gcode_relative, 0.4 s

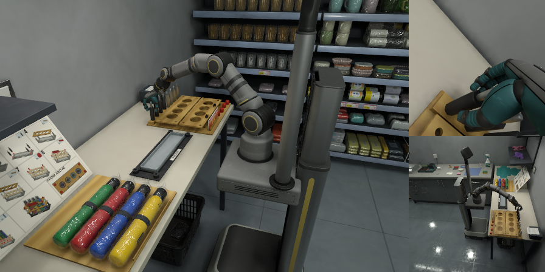R 622 -169 934, 0 0 -100, 100 0 0, 34, tips 13 16 105, 18 62 105, 3 63 105. Base. Camera -43 964 1524, 28 -82 -51, -95 -31 -2

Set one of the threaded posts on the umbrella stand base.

G91 G1 X0.0 Y0.0 Z0.0 A0.0 B0.0 C0.0 S18.2
M100 (thumb) 0.9 11.2 -2.2
M100 (index) 0.0 -8.2 -0.6
M100 (middle) 0.0 -6.5 -0.7
M100 (base) 0.1 0.3 0.0
